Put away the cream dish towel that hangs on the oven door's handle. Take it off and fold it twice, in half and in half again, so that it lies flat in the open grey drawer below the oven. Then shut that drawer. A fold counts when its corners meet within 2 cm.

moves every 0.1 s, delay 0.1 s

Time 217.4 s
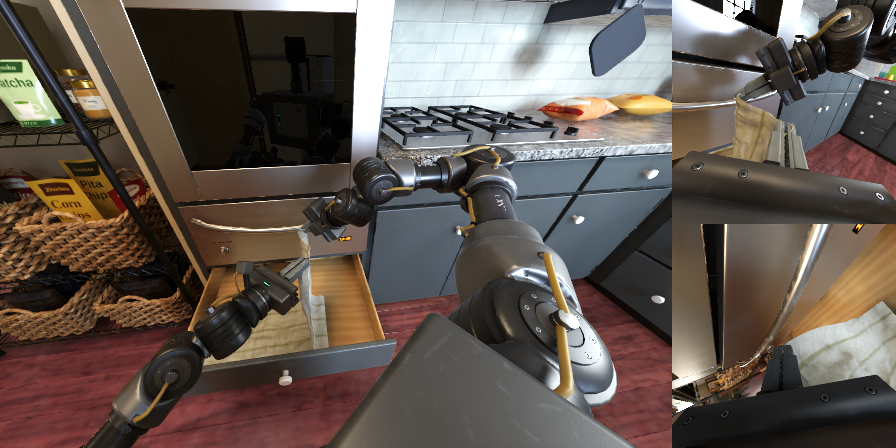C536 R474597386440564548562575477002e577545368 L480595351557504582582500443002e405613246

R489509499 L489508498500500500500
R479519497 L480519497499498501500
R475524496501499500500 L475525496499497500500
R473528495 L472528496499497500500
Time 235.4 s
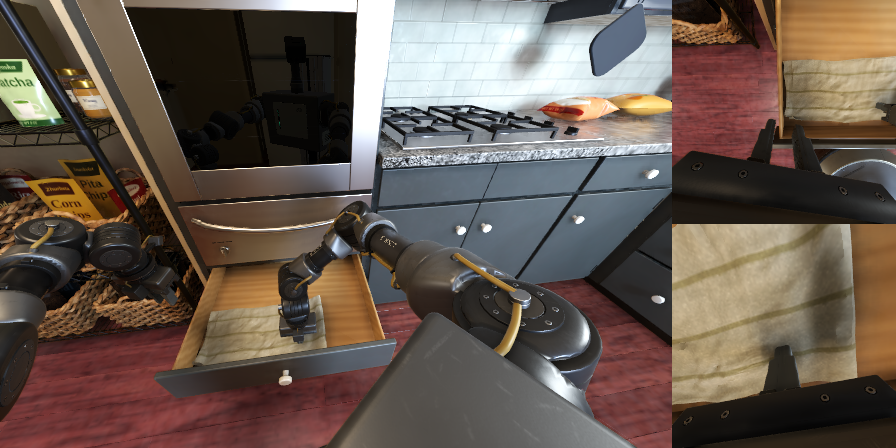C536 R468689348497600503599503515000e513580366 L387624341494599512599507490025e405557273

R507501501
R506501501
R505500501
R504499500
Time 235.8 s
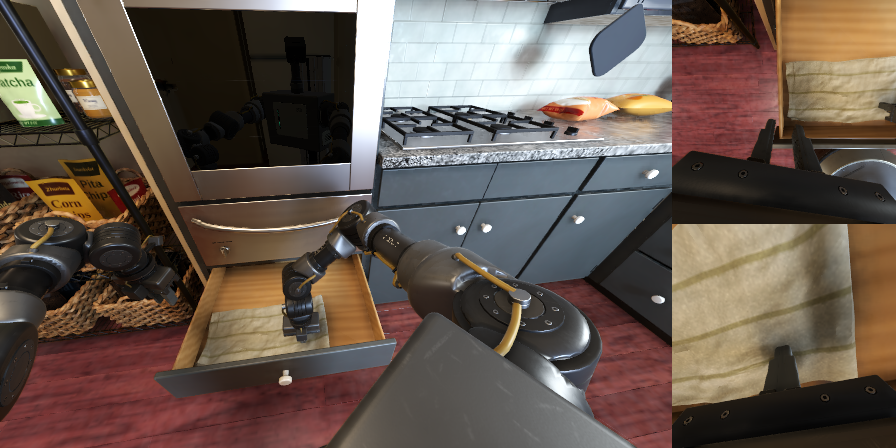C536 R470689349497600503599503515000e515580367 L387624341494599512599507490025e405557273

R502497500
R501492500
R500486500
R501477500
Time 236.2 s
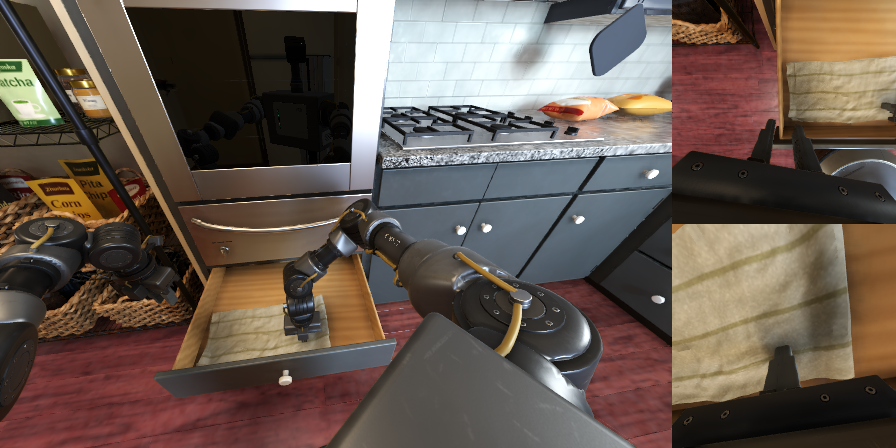C536 R471688349497600503599503515000e516579367 L387624341494599512599507490025e405557272

R502473500
R501479501
R501490500
R500498500
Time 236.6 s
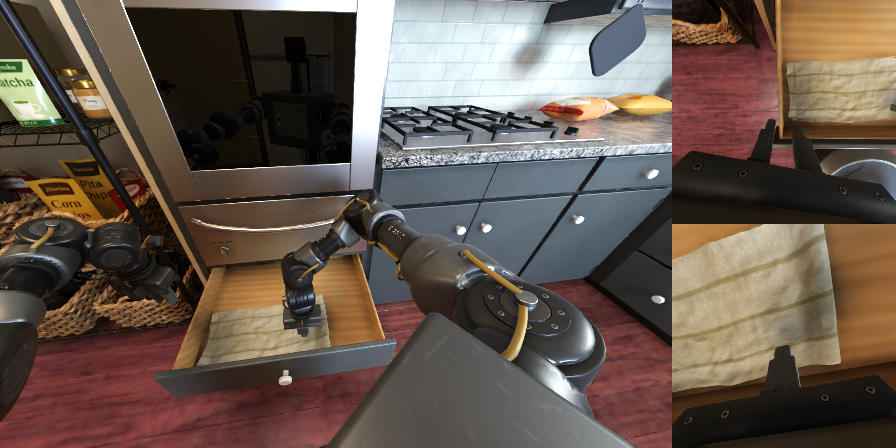C536 R472679349497600503599503515000e518574370 L387624341494599512599507490025e404557273

hold
hold
R494498499500499502500
R486495498499499503500
R473490496499500506500
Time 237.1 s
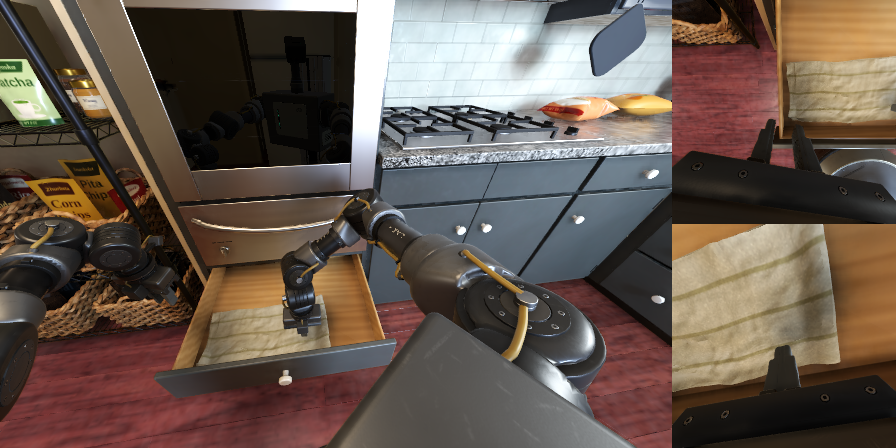C536 R471679349496600503599503515000e518573370 L387624341494599512599507490025e405557272

R463486494498500508500
R451482492497500510500e484493497
R444481492497499511500e482493496
R439483491497499512500e478498493
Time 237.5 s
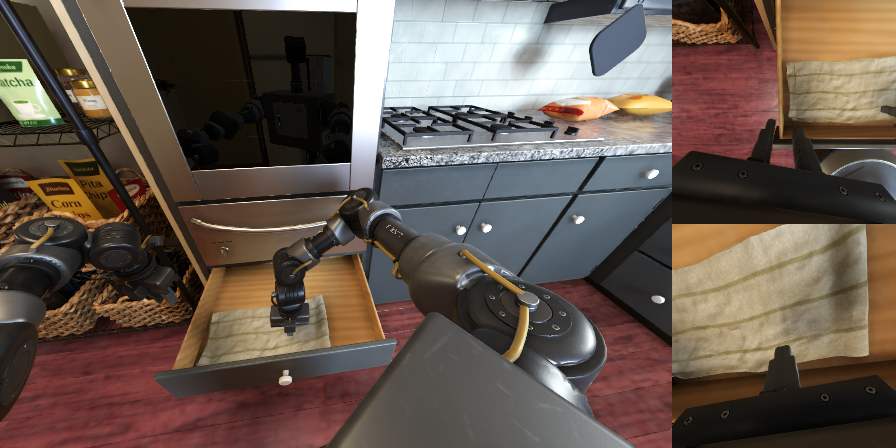C536 R458674347487599500598513515000e514572369 L387624341494599512599507490025e404557272

R440489490497499513500e478504491
R439496490497500512500
R439501490498500512500
R438505490498500512500
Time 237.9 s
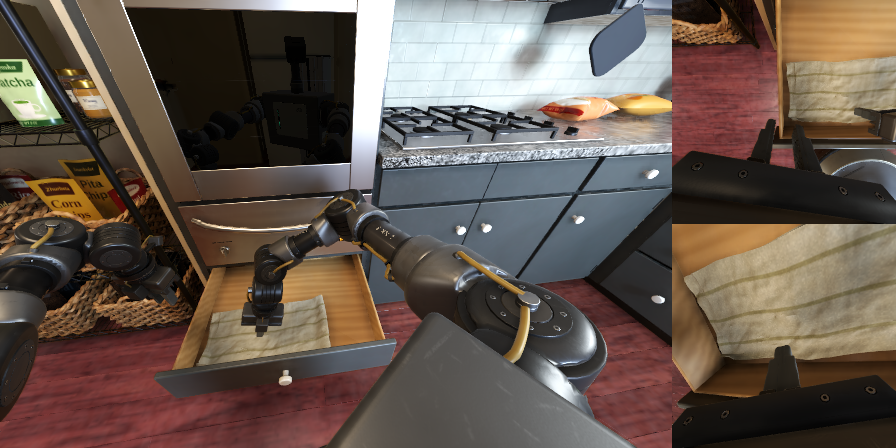C536 R435670343471596496594529515000e505572365 L387624341494599512599507490025e404557272

R439508490498500512500
R441511490498500511500
R446512490499500510500
R453515491499500508500
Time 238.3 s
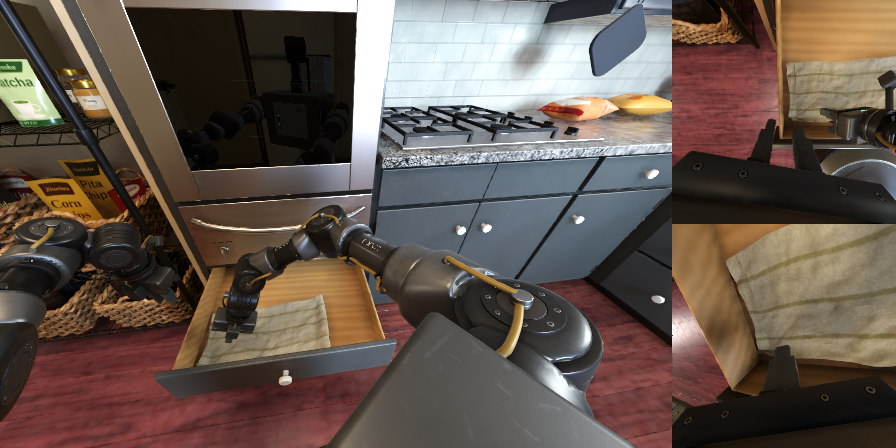C536 R412672339458590493589543514000e494579358 L387624341494599512599507490025e405557272

R462517493499501506500
R472520493498501504500
R479521493498500502500
R485521493497500501500
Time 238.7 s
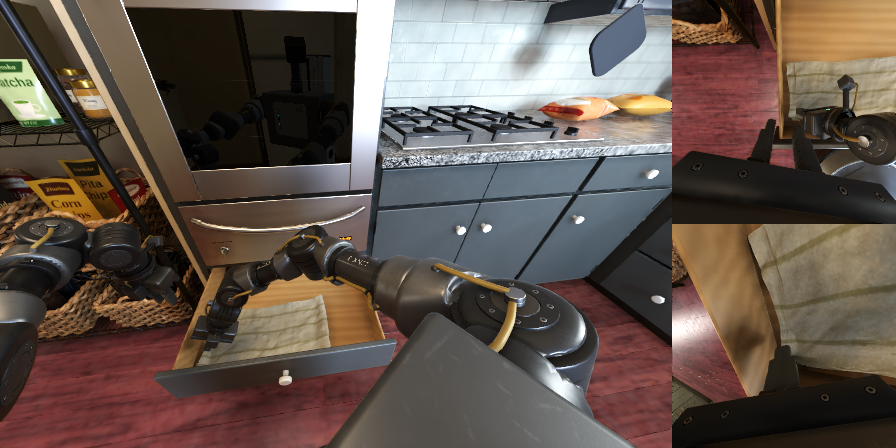C536 R397677336451587491586550513000e485587347 L387624341494599512599507490025e405557272

R488518492496500500500
R493513490494500500500
R496508488492500499500
R500503487489500498500
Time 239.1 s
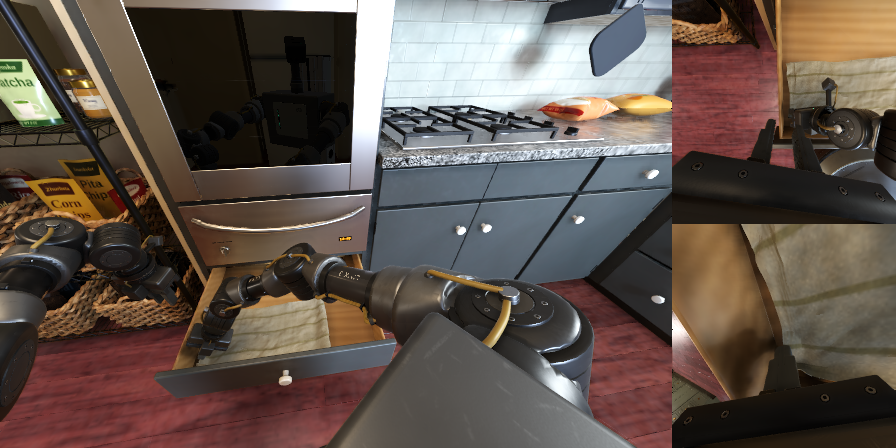C536 R391685333450586486585551510000e479593339 L387624341494599512599507490025e405557272

R501501486486500498500
R503500486484500498500
R503500487483500497500
R501500489483500497500
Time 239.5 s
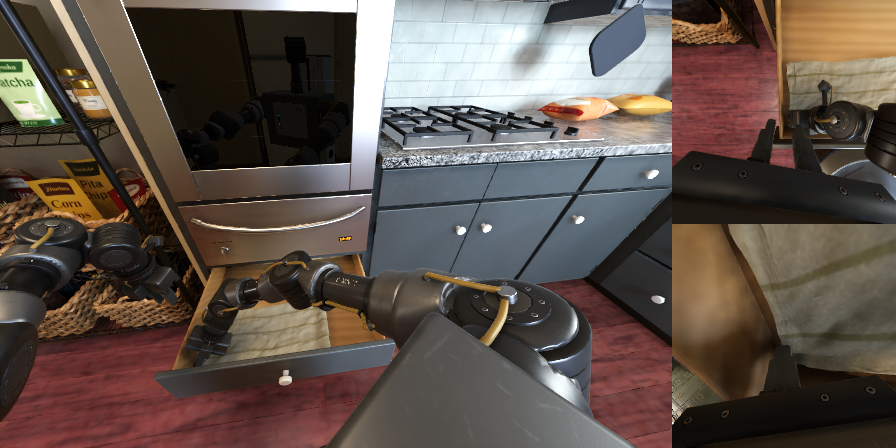C536 R392687328452583472587550502000e477595335 L387624341494599512599507490025e405557273

R501501491484501497500e483507471
R501502493486501498500e486512469
R502502494489500499500e491514471
R500501496e495513479
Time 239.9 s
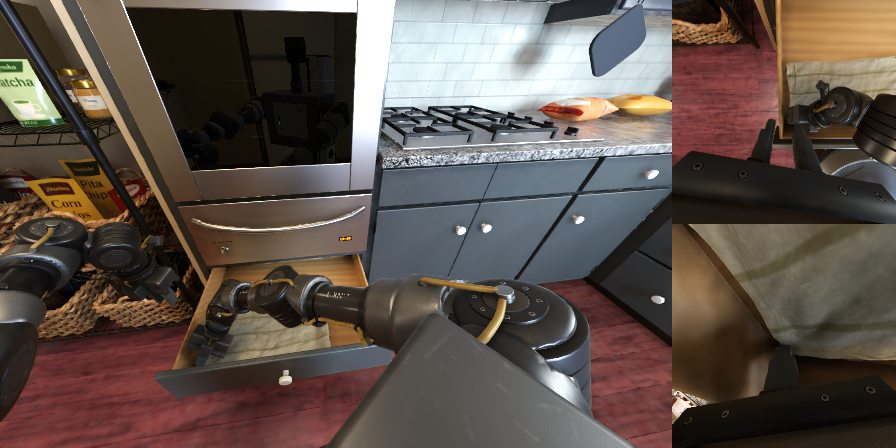C536 R392687324455577455588546490000e471597325 L387624341494599512599507490025e405557273

R500501497497499500500
R500502499
R501503500
R500502500e503501504
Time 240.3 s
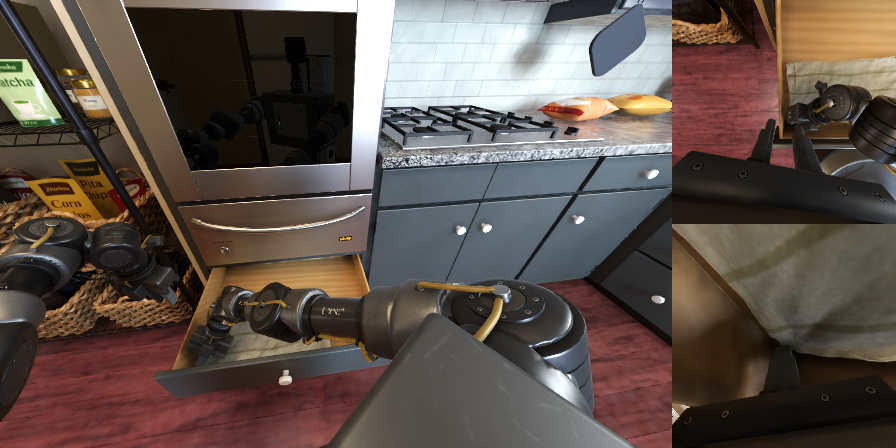C536 R392687323456574450589545489000e471601319 L387624341494599512599507490025e405557273

Re503500505
hold
R500501500e498502495
R500499500500501500500e496500494
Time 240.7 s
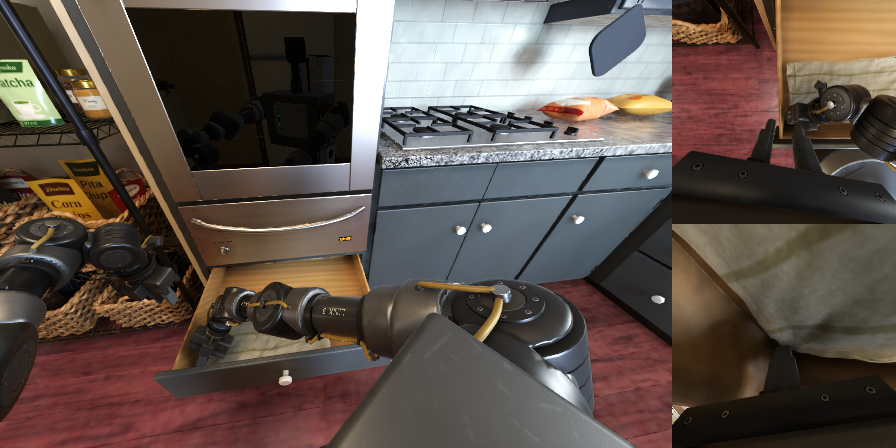C536 R392688323456574450589545489000e471601320 L387624341494599512599507490025e404557273

R501497500e496495500
R502492501e500485517
R503487502501500500500e506481530
R505480504503500500500e516480543
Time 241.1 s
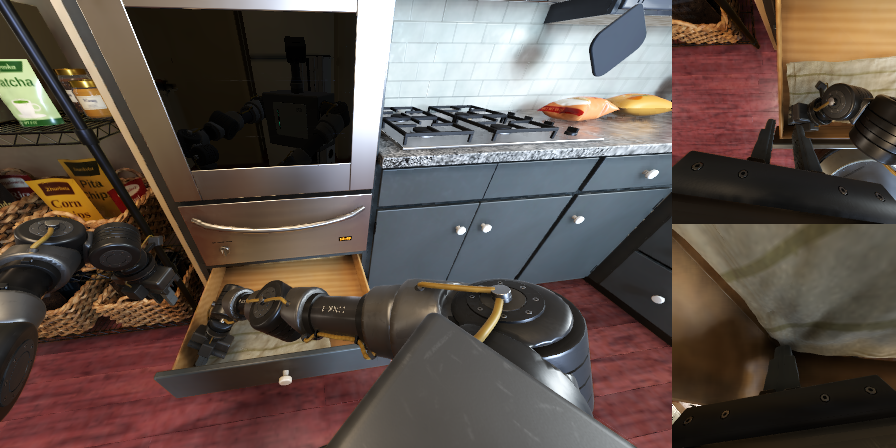C536 R392687323455574450588545488000e470600321 L387624341495599512599507490025e405557273

R509475505504499500500e525482548
R515471509507499499500
R522471514510498498500
R531474518513498497500
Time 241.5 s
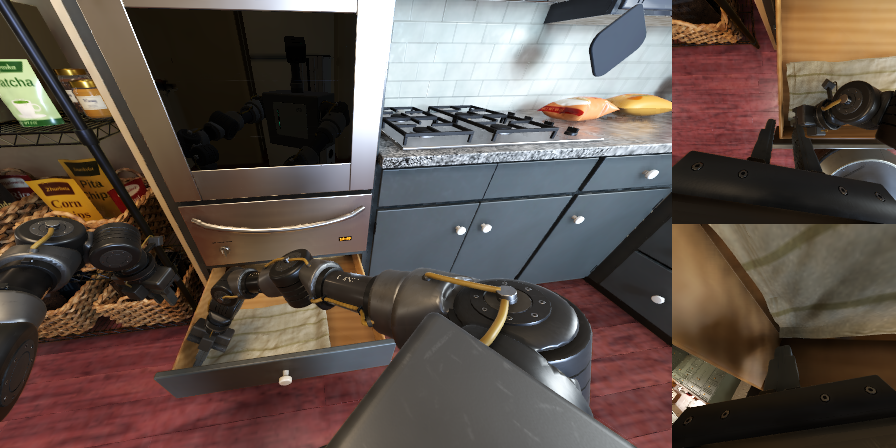C536 R395678325455577454588546490000e479593339 L387624341495599512599507490025e405557272

R538478521515498497500
R545483524517498495500
R547484526518498495500
R544487524518497494500
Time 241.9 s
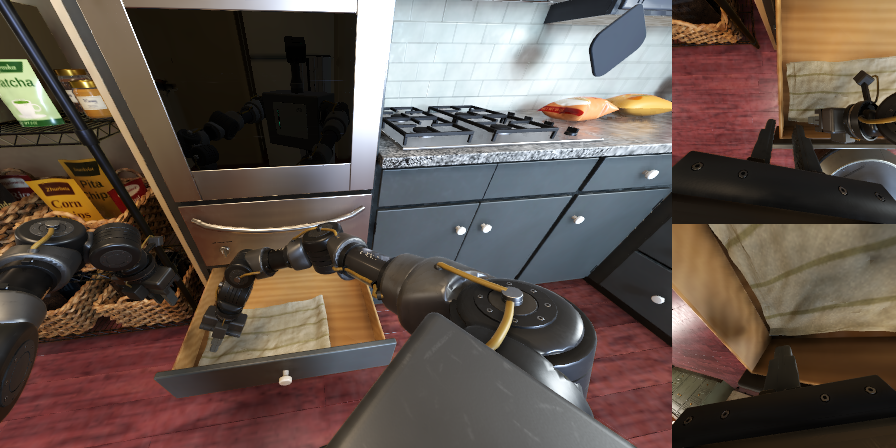C536 R409669333459586469590543501000e494586355 L387624341495599512599507490025e405557272

R538489520515498495500
R529492515511498496500
R519495510507499497500
R509498505
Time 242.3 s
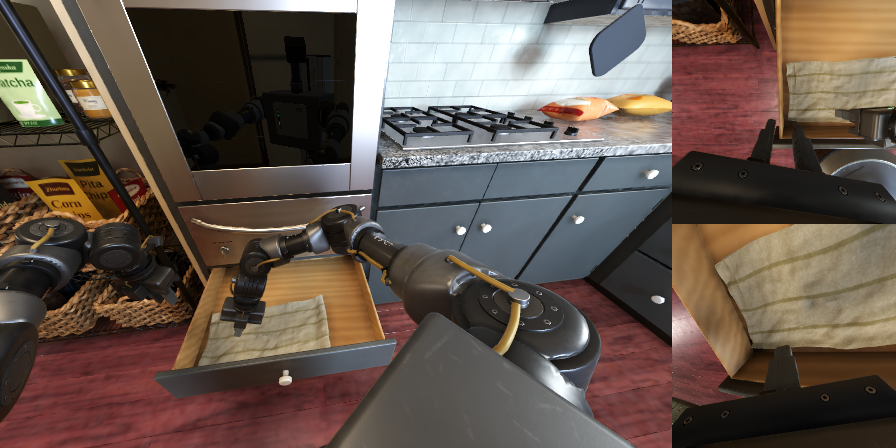C536 R424665342465593487593536511000e504579363 L387624341495599512599507490025e405557273

hold
hold
R500500499
hold
R503500502501500500540
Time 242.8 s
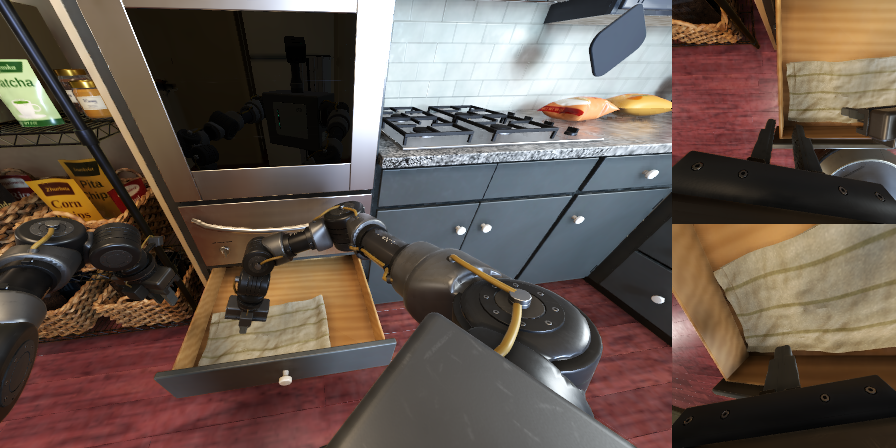C536 R426664343467594490593534513000e505578364 L387624341494599512599507490025e405557272

R508501506502500499540
R516502512504500498540e507494505
R526503519506501496540
R536504527508501495533
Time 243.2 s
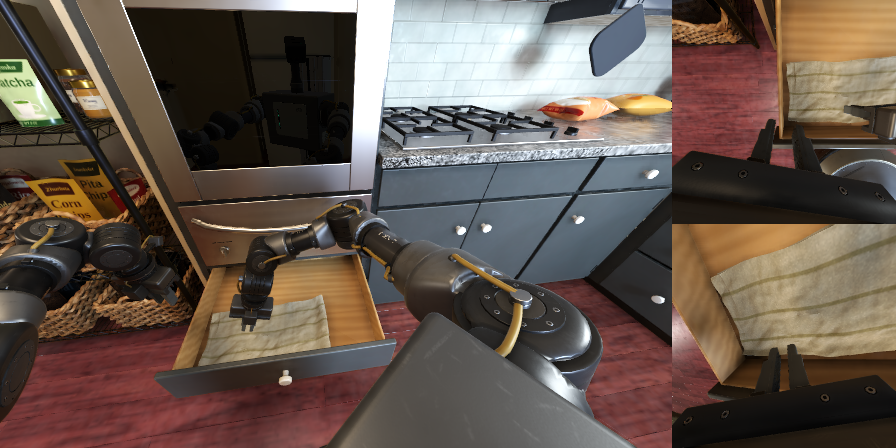C536 R430665346469595493594532514019e507577365 L387624341495599512599507490025e405557272

R543505533510501494500
R548506537511501494500
R550506538512501493500
R550506538512501493500
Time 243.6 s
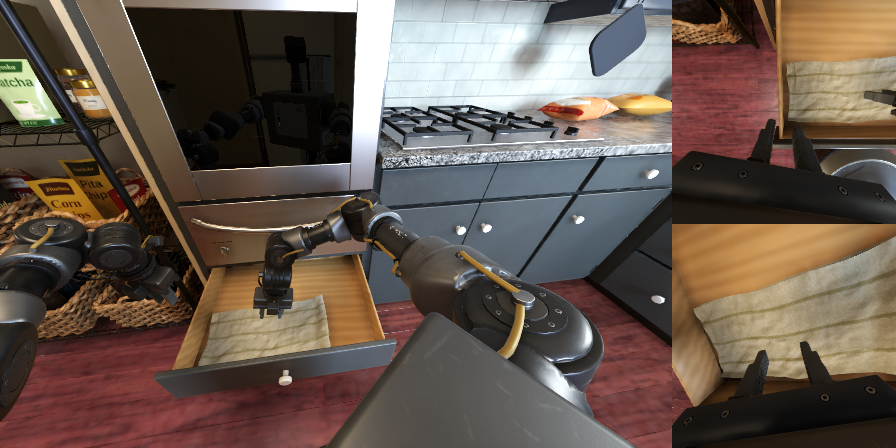C536 R447667359475597506596523516045e516574369 L387624341495599512599507490025e405557272

R549506538512501493500e525492507
R549508537511501493500
R546509535510501493500
R542513533509502494500
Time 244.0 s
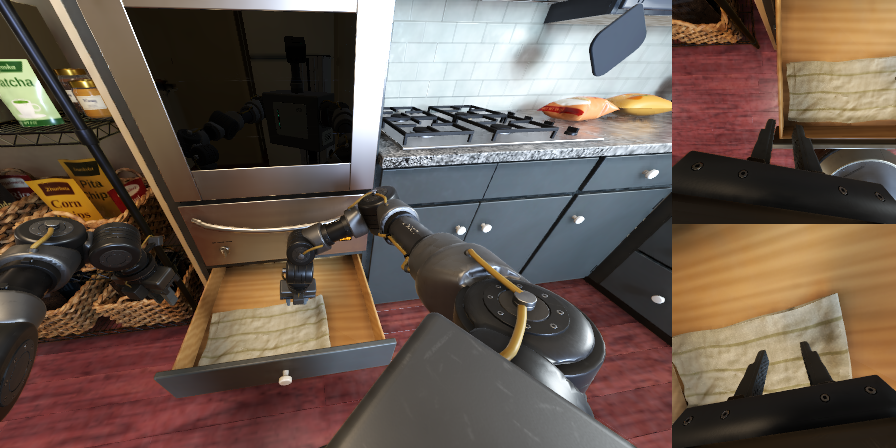C536 R463669372483597519598513518045e527572372 L387624341495599512599507490025e405557272

R537517530509502494500
R531522526507502495500
R524525520505501495500
R516525515504501497500
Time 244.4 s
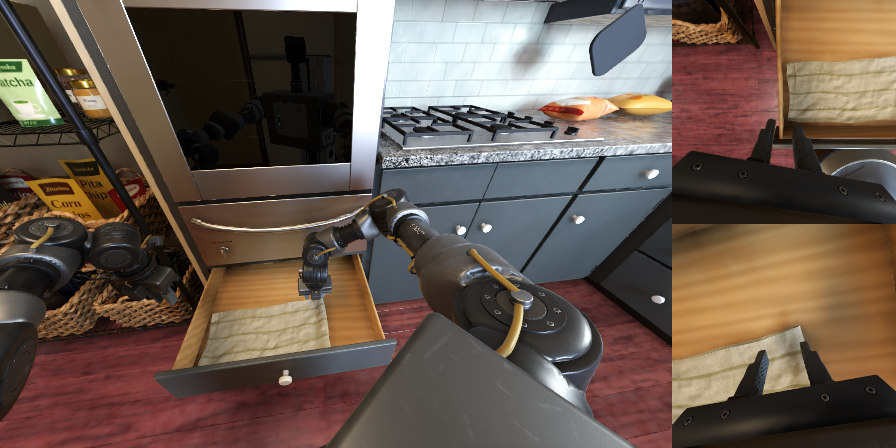C536 R478675383491595530599504516045e534574372 L387624341494599512599507490025e405557272

R509522509
R505517506
R501511503
R500507501
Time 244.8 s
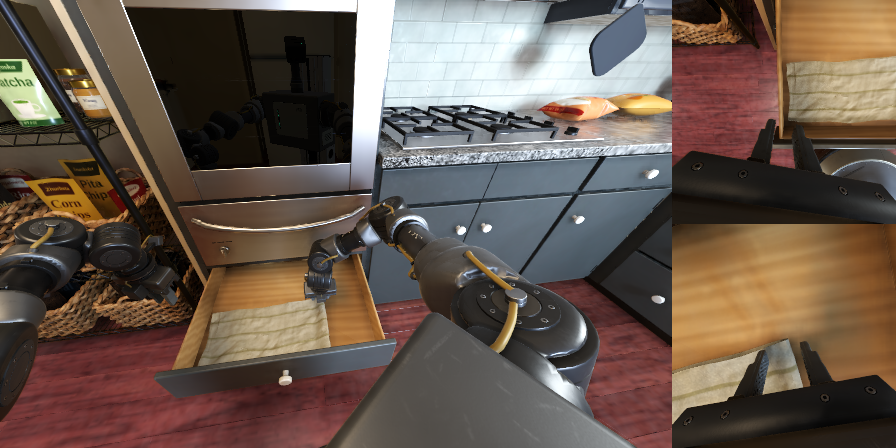C536 R482684388494594534599500516045e535579371 L387624341494599512599507490025e405557272

hold
hold
hold
R500500500500500499500
R500502500
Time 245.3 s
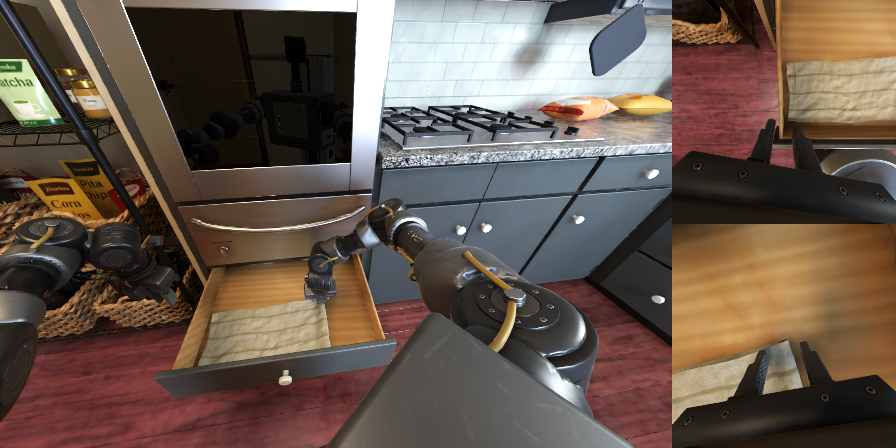C536 R482685388494594534599500516045e534580371 L387624341494599512599507490025e405557272

R499504499
R499506498
R499506499
R500506500
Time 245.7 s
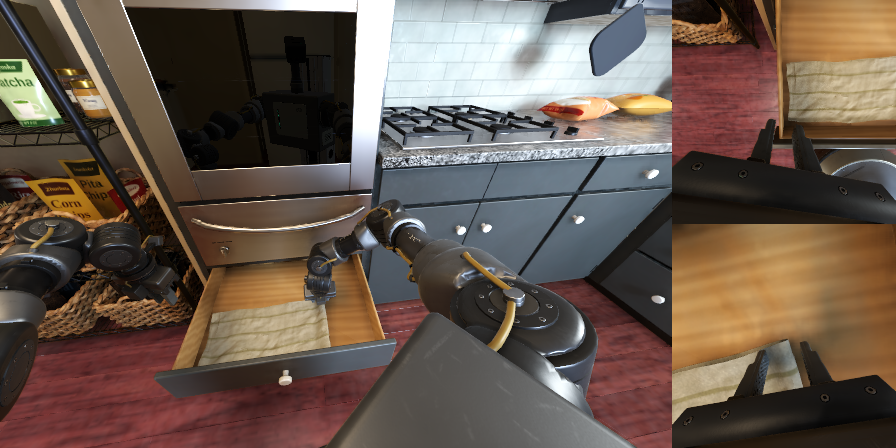C536 R482687388495594534599500516045e533581370 L387624341494599512599507490025e405557272

R500506500
R500506500500501500500
R500506500
R500500500500500500500
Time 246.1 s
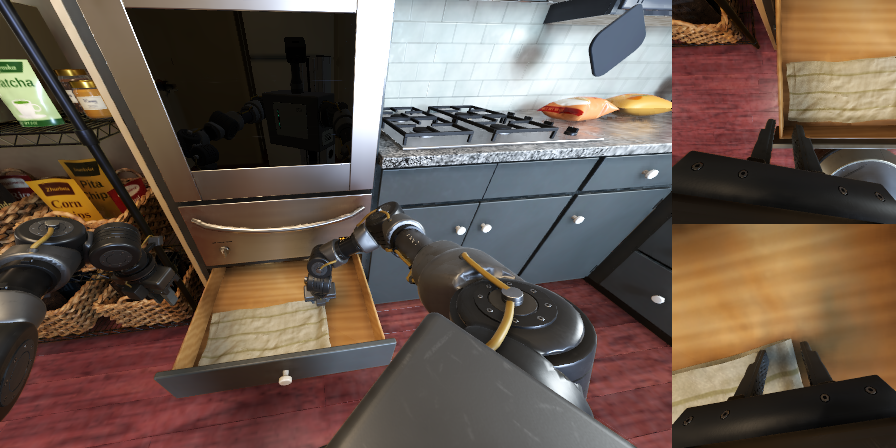C536 R482689388495594534599500515045e533582370 L387624341494599512599507490025e404557273

hold
hold
hold
hold
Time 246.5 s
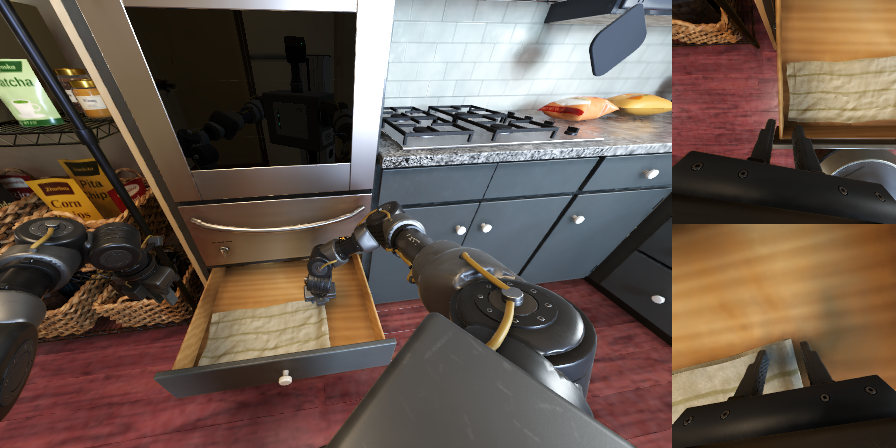C536 R482689388495594534599500515045e533582370 L387624341494599512599507490025e405557273

hold
R500500499500500499487
hold
hold
hold
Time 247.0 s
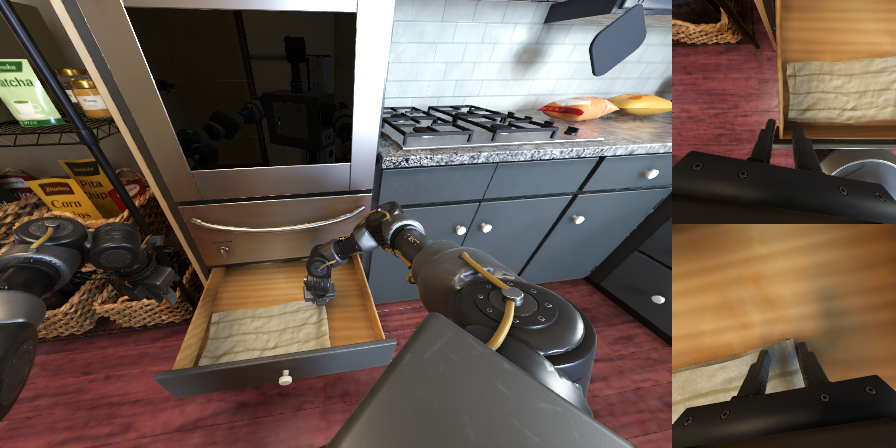C536 R482689388495594534599499515033e532582370 L387624341494599512599507490025e405557273

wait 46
R501500500500500500490
R501500500500500500490
R500500500500500500490
R500500500500500500490
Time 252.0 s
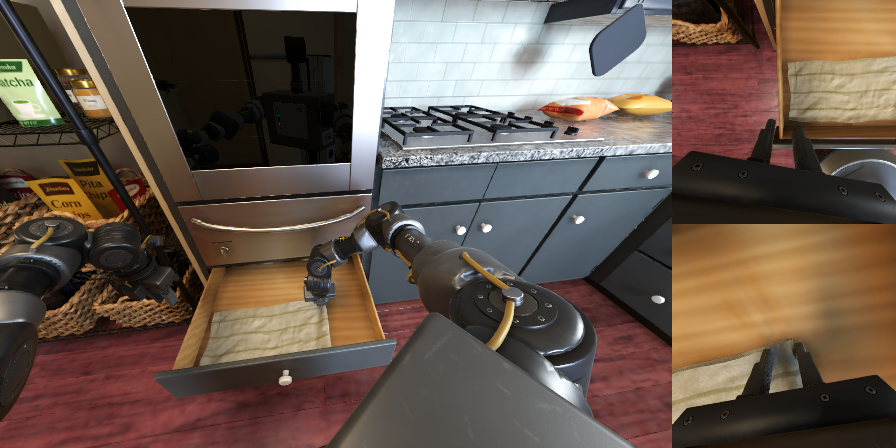C536 R482689388495594534599499515028e533582370 L387624341494599512599507490025e405557272

hold
hold
R500500500500500500491
R500500500500500500491
